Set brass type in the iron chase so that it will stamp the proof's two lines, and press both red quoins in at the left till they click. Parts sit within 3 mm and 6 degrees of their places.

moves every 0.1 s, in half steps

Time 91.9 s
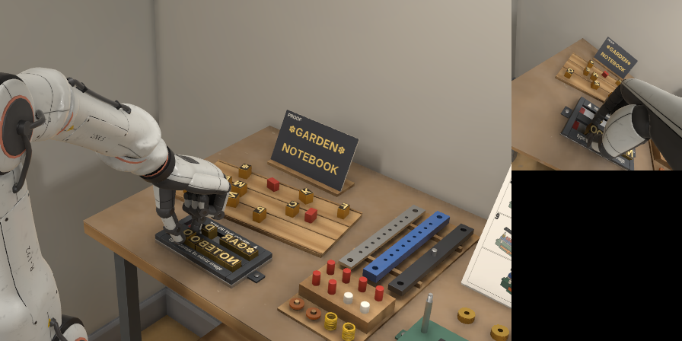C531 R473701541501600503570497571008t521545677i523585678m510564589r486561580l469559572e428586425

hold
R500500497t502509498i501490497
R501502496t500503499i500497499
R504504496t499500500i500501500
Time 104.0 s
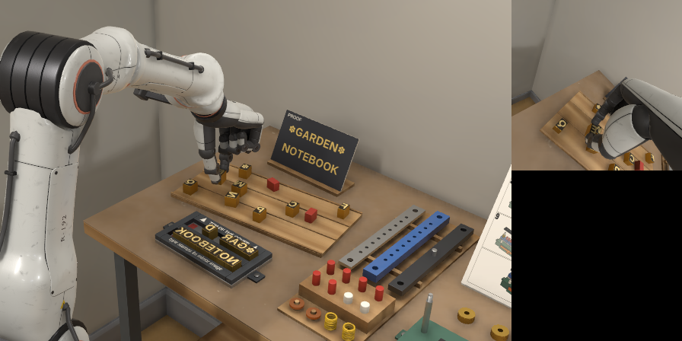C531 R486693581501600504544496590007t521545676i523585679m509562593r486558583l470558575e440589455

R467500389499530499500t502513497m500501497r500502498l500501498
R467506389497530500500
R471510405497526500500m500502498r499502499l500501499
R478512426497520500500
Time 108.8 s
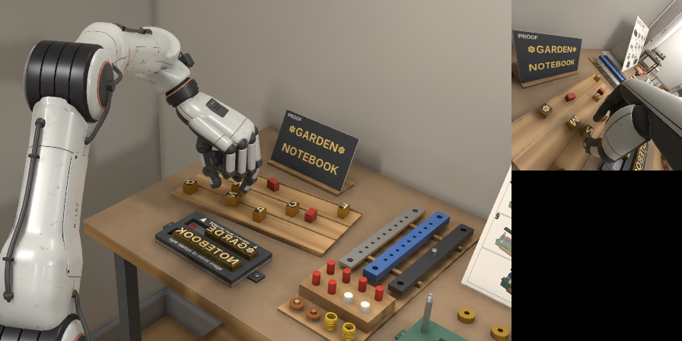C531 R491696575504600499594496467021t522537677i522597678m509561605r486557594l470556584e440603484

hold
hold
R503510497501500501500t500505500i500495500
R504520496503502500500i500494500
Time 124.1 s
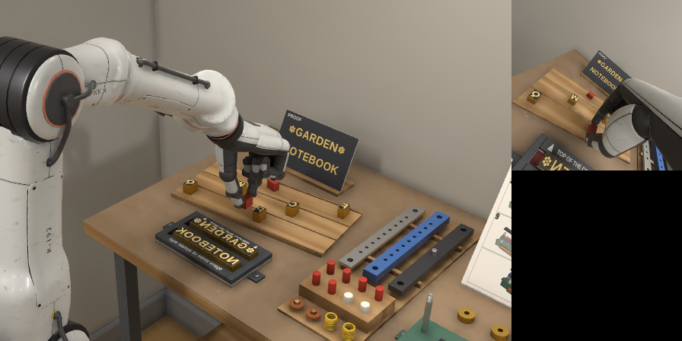C531 R495693559503600503563496578006t521547677i522587678m510563591r486559581l469559573e436587443

R378508490499508501500
R395510490499506501500
R418510491499506501500
R453508495
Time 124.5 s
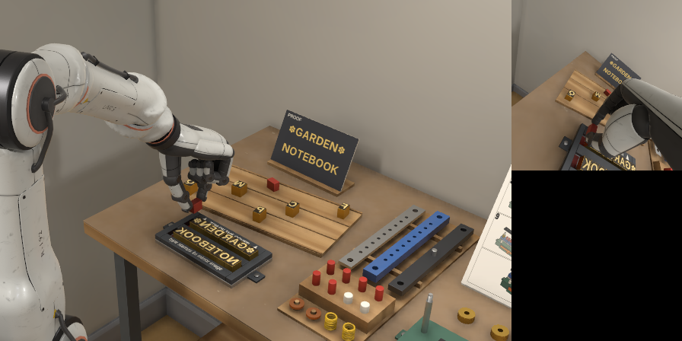C531 R474694557504600504567495574007t521547677i522587678m510564589r486560580l469560572e432586436

R484502498
R500500497499500504500
hold
R501500499
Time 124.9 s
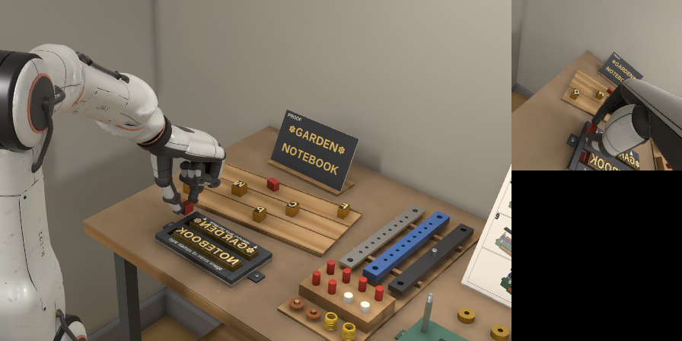C531 R470695557503600503568496574007t521547677i522587678m510564589r486560580l469560572e431586436

hold
hold
hold
R501508496501502499500
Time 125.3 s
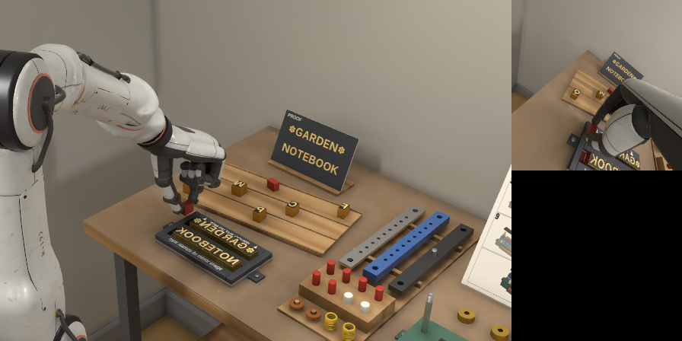C531 R471695557503600503568496573007t521547677i522587678m510564589r486560580l469560572e432586437

R501516493503502497500t502512496r500501499
R503518492
R506510492
R507504490
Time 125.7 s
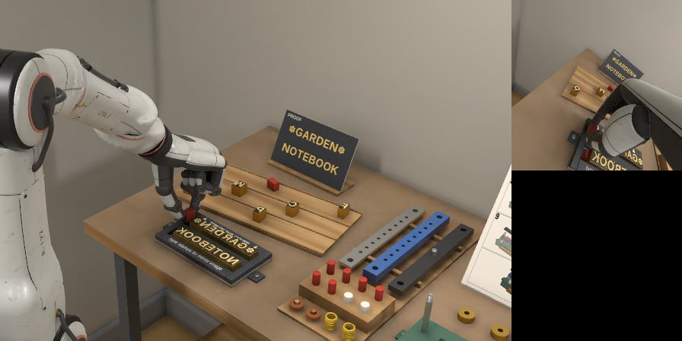C531 R471699556504600504568495573007t522547676i522587678m510564589r486561579l469560572e432586437

R507500490
R507498493
R506500494
R503504497
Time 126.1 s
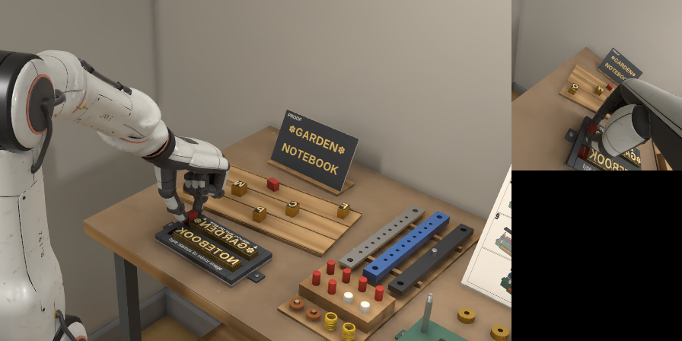C531 R473699554504600504568495573007t522547676i522587678m510564589r486561579l469560572e431586436

R501506499
R500506500
R499504499
R500502497
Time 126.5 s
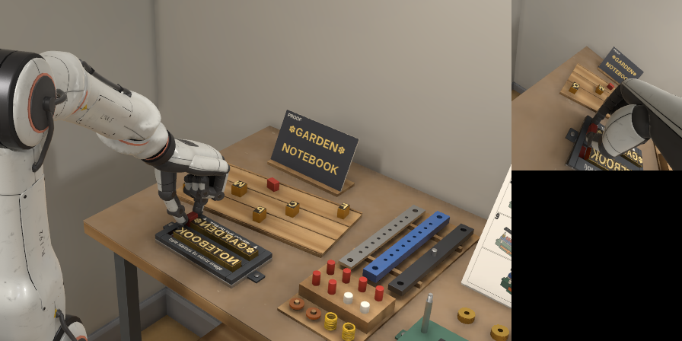C531 R473700555504600504568495573006t522547676i522587678m510564589r486561579l469560572e432586437

hold
hold
hold
R499502499t501506499i501494498
R499506499t500499500i500499500
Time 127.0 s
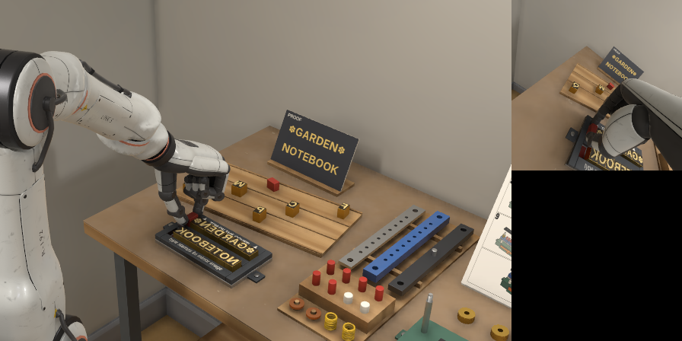C531 R473701555504600504568495573007t522547676i522588678m510564589r486561579l469560572e432586437

Ri500501500
R501502499t500498500i500501500
R501500499t500497500i500502500
R501494499t500496500
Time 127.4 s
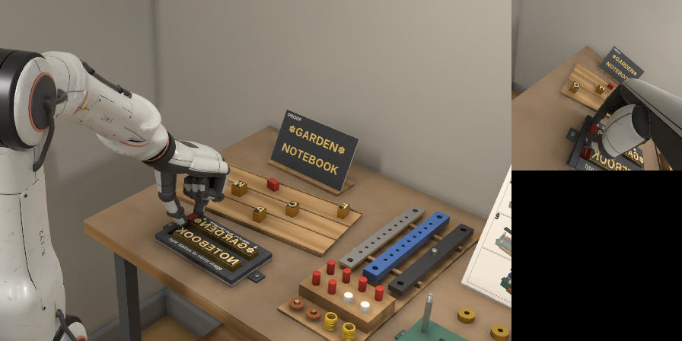C531 R473701555504600504568495573009t522546676i522590679m510564589r486561579l469560572e432586437

R501478499t500490500i499507499m500499506r500498505l501498505
R503464500i499506499l500498504
R511470509499490501500t500495501m499499511r500498510l501497508
R521488516497480503500i500501500r500498507l500499505
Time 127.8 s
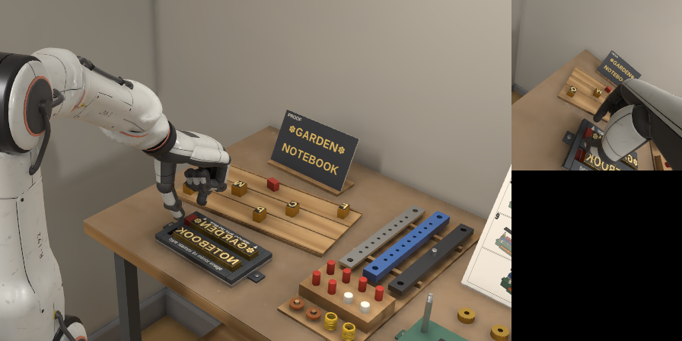C531 R473696555503600504566495575021t521537676i521596678m510562596r486559585l469557577e431586435

R529496522497474503500m499501505r500500505l500500505
R531494523499472501500m500500503r500500503l500500502
R529492522503472500500m500500503r500500503l501500502
R527494519503474500500m500500503l501500502
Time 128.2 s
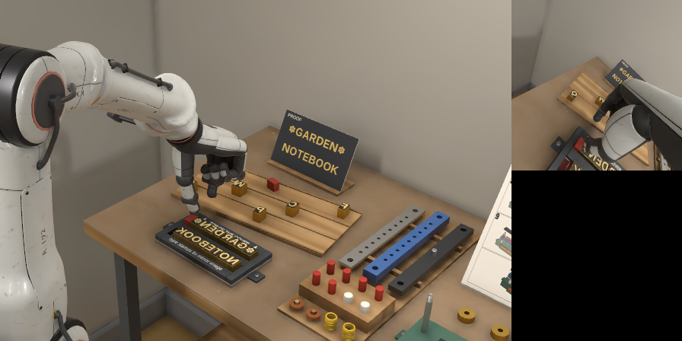C531 R479695561501600502550497587021t521537677i522597678m509562602r486558592l469557582e434586440

R525496517501476499500m500500503r500499502l501500502
R527496519500476500500l500499502
R527498519501476501500
R527496519503474500500l500499501
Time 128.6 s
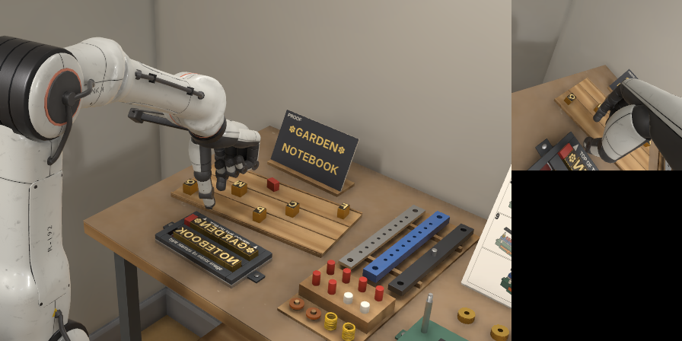C531 R485694565501600502533497594021t521537677i522597678m509562605r486557593l469556584e437587446

R529496522503472500500
R532496527501468501500
R538498530500462500500
R545500534501456499500
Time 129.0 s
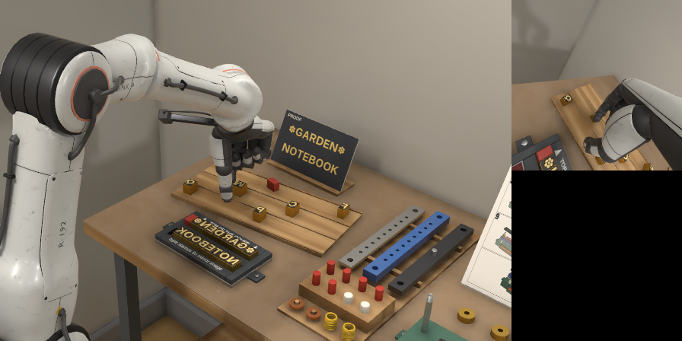C531 R491694570500600503513497599021t521537677i522597678m509562605r486557594l469555585e444590455

R552502542501448501500
R560502547501440501500
R559504546501442501500
R553506543501446501500
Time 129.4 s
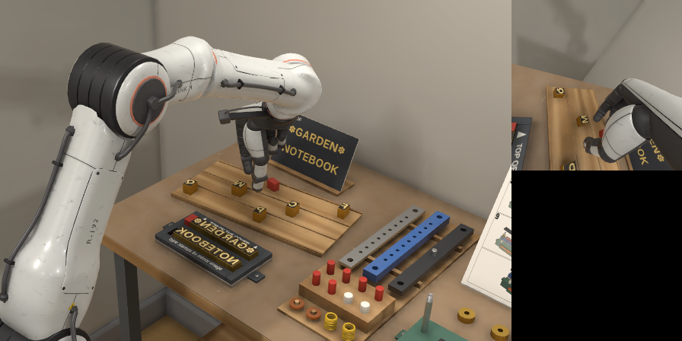C531 R503694581499600503468497595021t521537677i522597678m509562605r486557594l469555585e460600471

R549506539501452501500
R542506532500460500500
R531506520500470500500
R515504510
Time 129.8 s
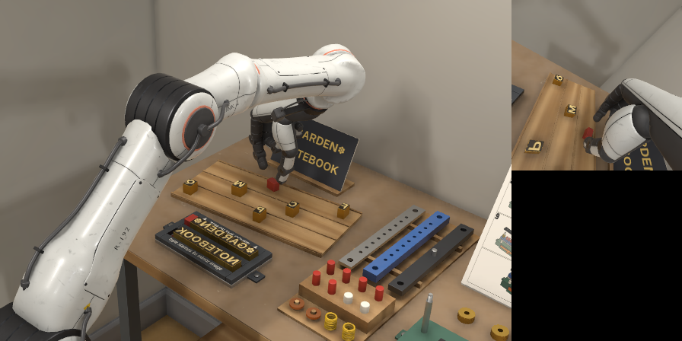C531 R512696589498600503440497580021t521537677i522597678m509562605r486557594l469555585e473616484

hold
hold
R499498499500500500500
R499498499
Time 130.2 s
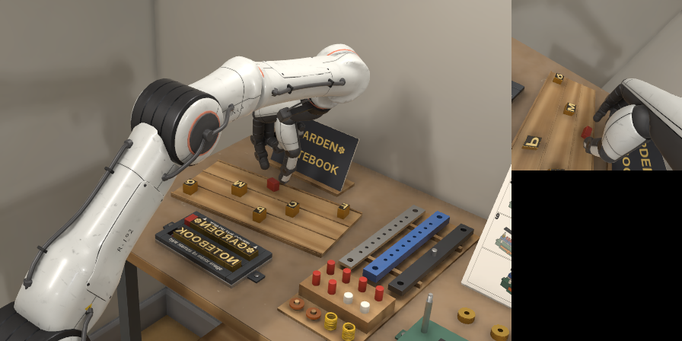C531 R513696589498600503439497579021t521537677i522597678m509562605r486557594l469555585e474617485

hold
hold
R499510499t500503500
R497520500500502503500t500506500i500496500
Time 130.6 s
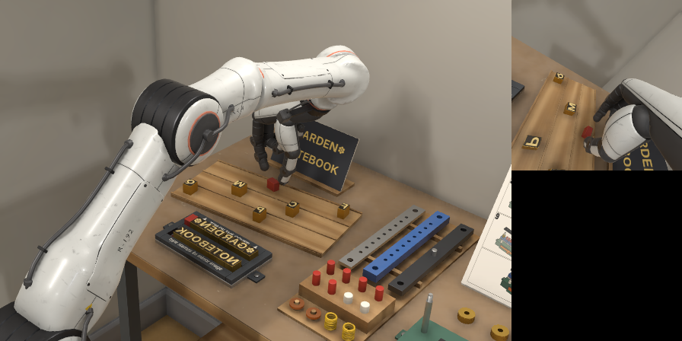C531 R513698589498600503439497579019t522538677i522597678m509562605r486557594l469555585e474618485

R497524500t500506500
R500522500t500506500i500496500
R499514499t500505500i500495500
Rt500505500
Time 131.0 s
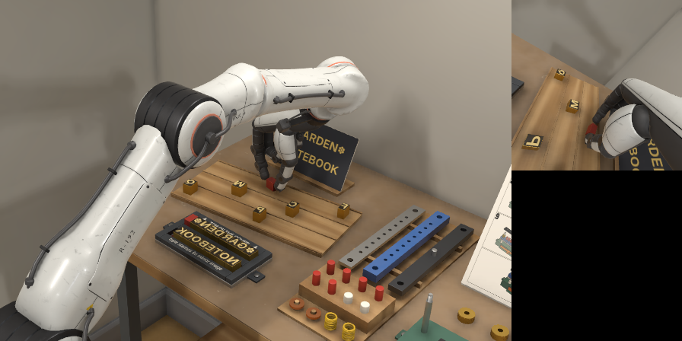C531 R512702590497600502440496580010t522545677i522591678m509562605r486557594l469555585e475619486

Rt500499500i500495500
Ri500495500
Rt500504499i500497499
Rt501511498i501494498m500500497r500501497l501501497
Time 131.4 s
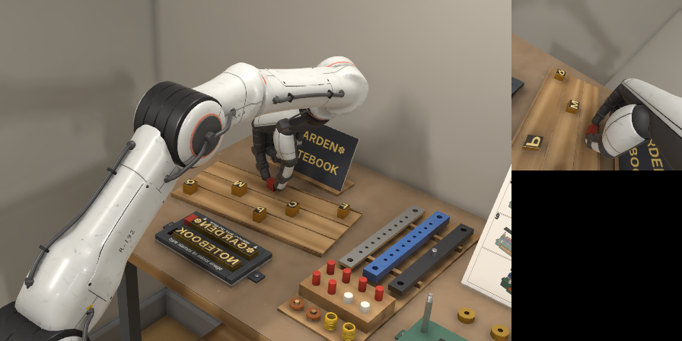C531 R512702590497600502440496580008t522545677i522588678m509562605r486557593l469555585e475619486

R500496497t501516496i501490497m500499495r500500496l501501496
R500488497t501513496i502489496m500500495r500500496
R500466497t501513496i502487496m500500495r500500496l501501496
R497448497500502500500t501512497m500500495r500500496
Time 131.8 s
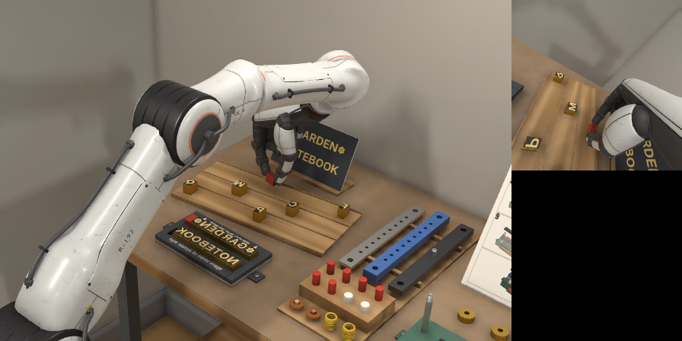C531 R512699590497600503440496580005t522548677i523588678m509562600r486557589l470557580e474618485

R482458484500514497500i501488497r500500496l501501497
R462480470500530497500m500500496r499501496l500501497
R447490457501540499500m500500496r499501496l500501497
R443492450501544499500
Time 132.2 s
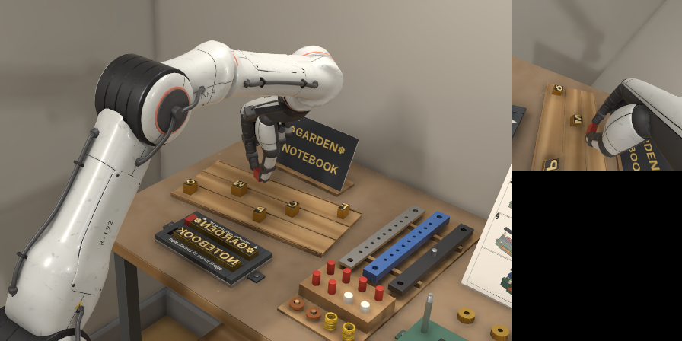C531 R504693583498600503460496592006t522548677i522588678m509562594r486558583l470558575e465605475

R440494447500546500500m500500496r500501497l500501497
R434494444500552500500
R431496441499554499500m500501497r500502498l500501498
R436496445499550499500
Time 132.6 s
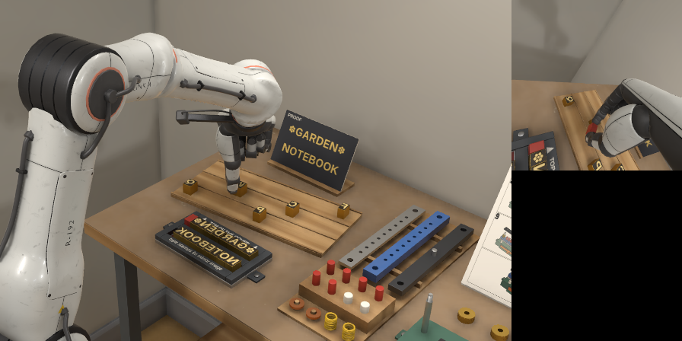C531 R492693573499600504494496600006t522548677i522588678m510562590r486559581l469559573e447591457

R444500454499542499500m500502499r499502498l500500499
R454500461499536499500
R459500467499530499500
R464500471497528500500
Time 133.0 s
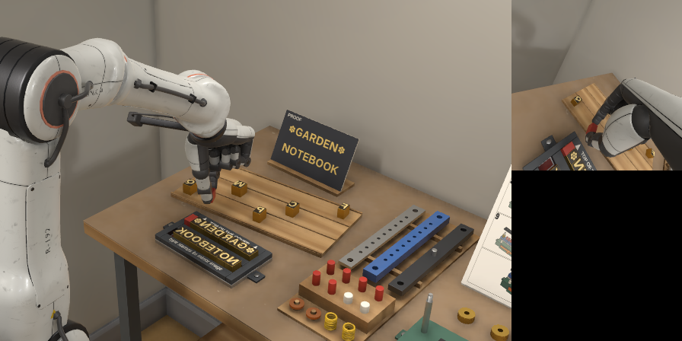C531 R481693564501600504523496597007t522548677i522588678m510564589r485560579l469559572e436587444

R466502471497526500500
R469502474499524499500
R471500476500522500500
R472500477499522501500
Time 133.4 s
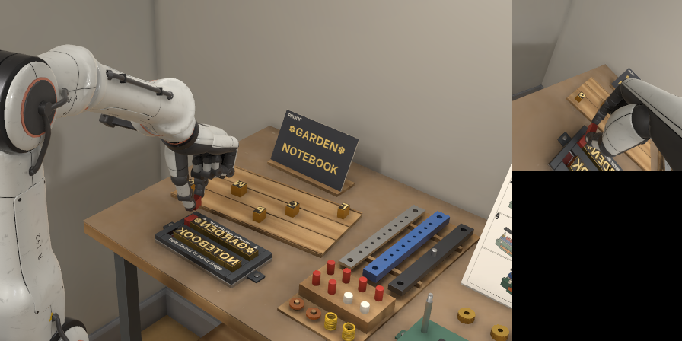C531 R474693558502600504542496591007t522548677i522588678m510564589r485560579l469559572e432586436

R469502474499526501500
R466504471497528500500
R464504471499530499500
R466504471500528500500
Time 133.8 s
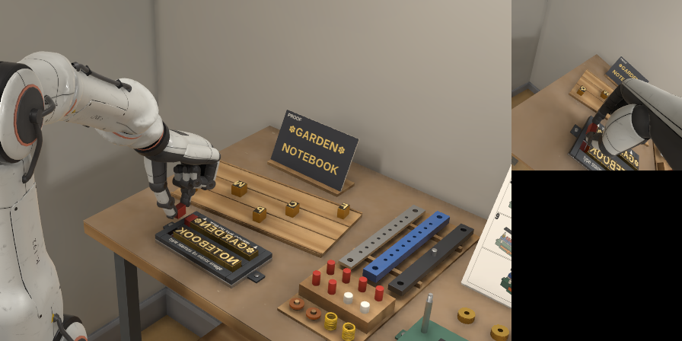C531 R466694552502600503560496580007t522548677i522588678m510564589r485560579l469559572e430586430

R471504476500524500500
R483502486499516501500
hold
hold
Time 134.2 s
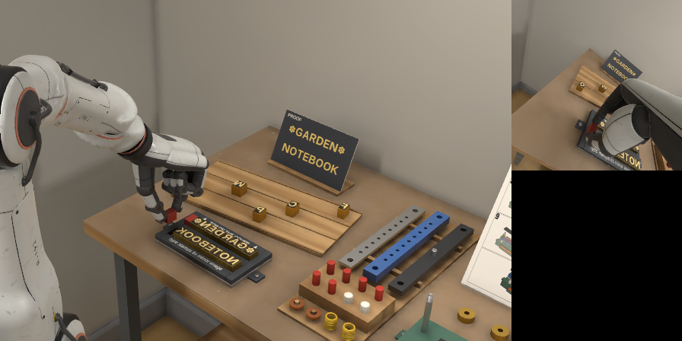C531 R463695549502600503568496573007t522548677i522588678m510564589r485560579l469559572e430586427

R501500499
hold
hold
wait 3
R503500497
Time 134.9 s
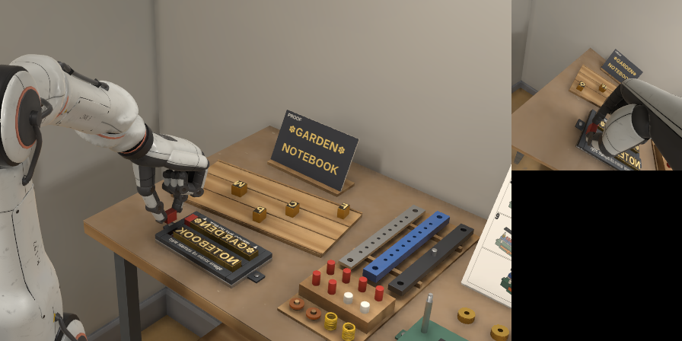C531 R463695549502600503568497574007t522548677i522588678m510564589r485560579l469559572e430586428

hold
R501498499
hold
R500500497
R500508494501498499500
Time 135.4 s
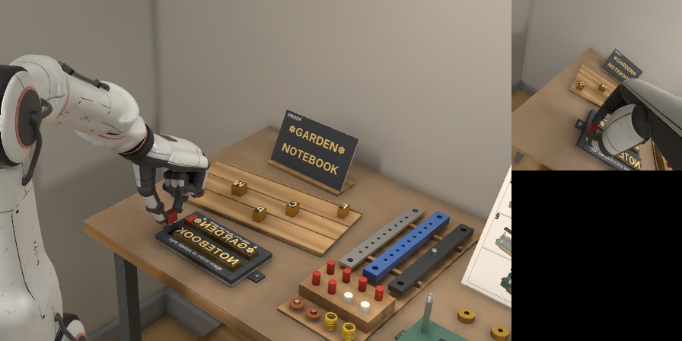C531 R463695549502600503567496574007t522548677i522588678m510564589r485560579l469559572e430586428

R500516492504496499500t500512496i502487496r500501500
R504516490
R507512490
R509506492
